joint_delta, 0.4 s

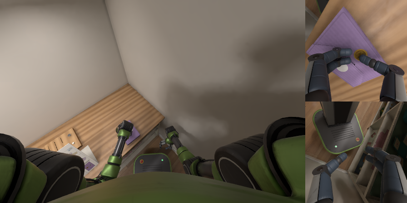R joints -13 -7 64 -6 -84 -73, 241 -120 723, -32 47 -82, 26 88 40, 44, tips 0 -31 145, 12 30 147, -12 30 146. L joints -12 -16 100 -36 -86 -84, 349 218 853, -1 -7 -100, 16 99 -7, 15, tips 0 15 127, 12 -16 131, -12 -18 131. Torso joints 786. Base. Camera 99 -6 1778, 53 -3 -85, -6 -100 0

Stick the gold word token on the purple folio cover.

R500500502500498500499t500500500i500500499m500500500 L511497515516498483524t500520506i500495500m500496500 B500500500
